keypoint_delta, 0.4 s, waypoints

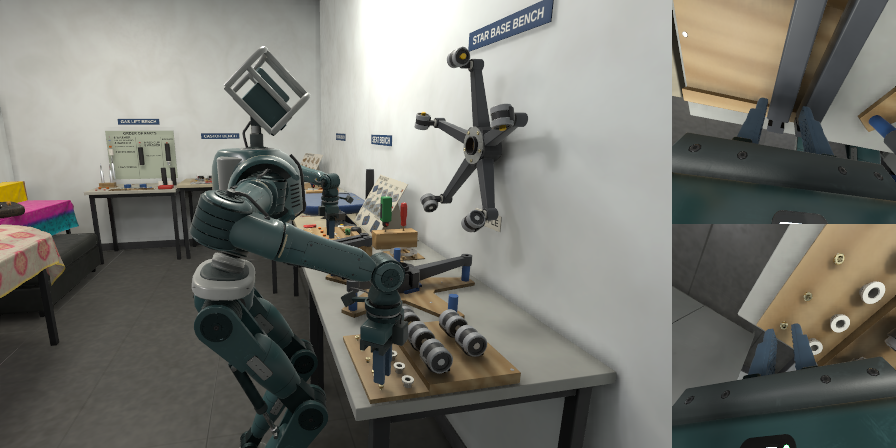R 89 461 685, 1 100 0, 48 -1 88, 20. L -23 400 1521, 0 100 0, 20 0 -98, 41. Base. Camera 500, 0 23 97, 100 0 0

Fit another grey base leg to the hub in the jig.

R500500500 L503534501502500501502500501
